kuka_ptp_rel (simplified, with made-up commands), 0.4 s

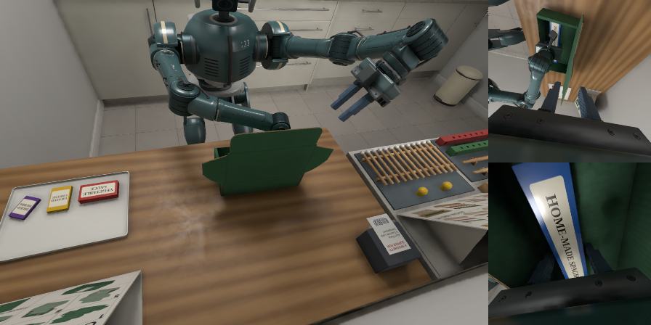R joints 92 -4 -102 71 -88 92 -13, 457 42 18, -1 -23 -97, 100 -6 0, 59. L joints 112 23 -75 35 117 -111 -65, 570 183 354, -5 -54 -84, 100 -5 -2, 35. Torso joints 243. Base. Camera 957 -220 712, -59 25 -77, 27 96 10

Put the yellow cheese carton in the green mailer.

R: PTP_REL {A1 2.17, A2 0.35, A3 1.52, A4 0.61, A5 1.47, A6 1.98, A7 -0.03}
R: GRIP(60.6)
L: PTP_REL {A1 0.00, A2 0.09, A3 0.03, A4 0.19, A5 0.03, A6 0.03, A7 0.10}
